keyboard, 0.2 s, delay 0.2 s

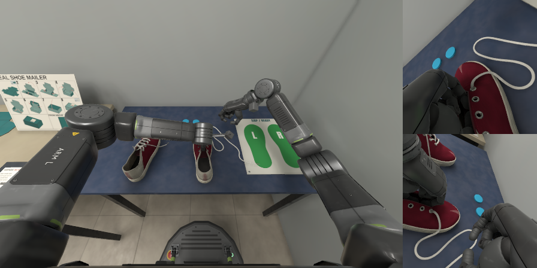R 129 450 458, -4 100 -7, -88 0 47, 5, tips 18 32 106, 18 62 108, 6 43 74, -10 40 66, -22 39 60. L 5 543 387, -4 100 -7, 6 -6 -100, 0, tips 18 -37 105, 19 -57 106, 7 -44 69, -10 -40 61, -21 -40 56. Base. Head 0 46. Camera 601, 0 76 65, 100 0 0

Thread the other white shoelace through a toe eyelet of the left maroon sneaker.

R> x1 L> a1 s1 i2 q1 j1 thumb 0 0 1 middle 0 0 2 ring 0 0 1 little 0 0 1
